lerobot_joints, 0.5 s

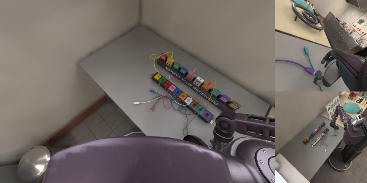R joints 69 88 -130 124 75 -74 -145, 103 -366 836, -2 0 -100, -100 -9 2, 14, tips 14 21 90, 14 58 92, 5 37 63, -8 34 55, -18 33 50. Torso joints 730. Base. Head 0 63. Camera 113 -3 1431, 45 0 -89, 0 -100 0
{"j1.pos": 69.3, "j2.pos": 88.4, "j3.pos": -129.9, "j4.pos": 124.2, "j5.pos": 74.7, "j6.pos": -73.5, "j7.pos": -145.3, "grip.pos": 17, "thumb_x.pos": 14.2, "thumb_y.pos": 20.9, "thumb_z.pos": 90.2, "index_x.pos": 14.3, "index_y.pos": 58.1, "index_z.pos": 91.9, "middle_x.pos": 5.4, "middle_y.pos": 36.6, "middle_z.pos": 62.7, "ring_x.pos": -8.2, "ring_y.pos": 34.0, "ring_z.pos": 55.2, "little_x.pos": -17.7, "little_y.pos": 33.1, "little_z.pos": 50.3, "t1.pos": 729.7, "forward.pos": 0.0, "left.pos": 0.0, "turn_left.pos": 0.0, "pan.pos": 0.0, "tilt.pos": 63.0}

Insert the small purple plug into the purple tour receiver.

{"j1.pos": 67.5, "j2.pos": 84.3, "j3.pos": -130.3, "j4.pos": 117.6, "j5.pos": 75.1, "j6.pos": -70.3, "j7.pos": -149.5, "grip.pos": 17, "thumb_x.pos": 14.3, "thumb_y.pos": 20.6, "thumb_z.pos": 90.2, "index_x.pos": 14.6, "index_y.pos": 58.4, "index_z.pos": 91.4, "middle_x.pos": 5.4, "middle_y.pos": 36.0, "middle_z.pos": 62.8, "ring_x.pos": -8.2, "ring_y.pos": 33.5, "ring_z.pos": 55.3, "little_x.pos": -17.1, "little_y.pos": 32.9, "little_z.pos": 49.5, "t1.pos": 729.7, "forward.pos": -0.1, "left.pos": -0.1, "turn_left.pos": 0.0, "pan.pos": 0.1, "tilt.pos": 62.9}
